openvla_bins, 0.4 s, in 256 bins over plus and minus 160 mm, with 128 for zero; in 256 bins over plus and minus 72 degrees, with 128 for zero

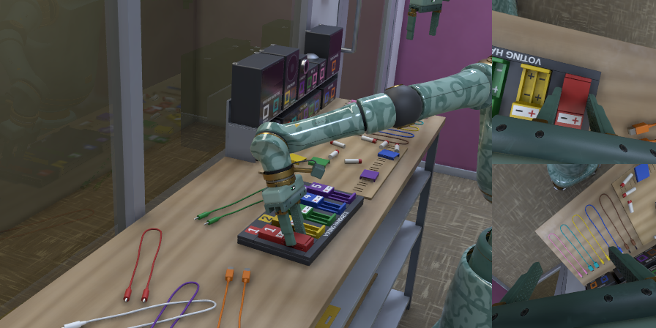R 558 -414 2106, -4 92 40, -76 23 -61, 110. L 107 154 1437, 26 95 20, -48 30 -82, 41. Base. Camera 1555, 4 -91 -40

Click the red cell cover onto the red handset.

128 128 128 128 128 128 255 128 129 128 128 128 128 81 128 128 128
